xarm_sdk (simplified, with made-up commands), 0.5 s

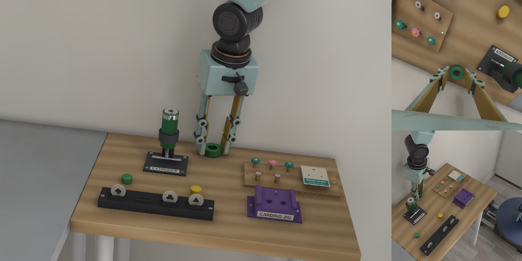R 624 -543 32, 5 -15 -99, 95 33 0, 47. Camera 642 822 734, 2 -90 -44, -99 -7 10
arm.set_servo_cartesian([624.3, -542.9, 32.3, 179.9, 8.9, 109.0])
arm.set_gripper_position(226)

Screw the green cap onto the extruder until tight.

arm.set_servo_cartesian([627.6, -538.7, 59.4, 179.9, 9.0, 115.7])
arm.set_gripper_position(186)
